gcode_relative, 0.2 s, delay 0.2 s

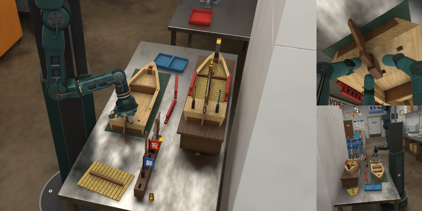R 91 263 88, -28 17 -94, -96 -5 28, 36, tips 0 -24 152, 30 17 152, -17 10 152. Base. Camera 1438 6 1294, -74 22 -64, 26 96 2

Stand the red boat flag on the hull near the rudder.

G91 G1 X0.0 Y-0.1 Z1.9 A0.0 B0.0 C0.0 S48.3
M100 (index) -2.2 -1.2 -0.3
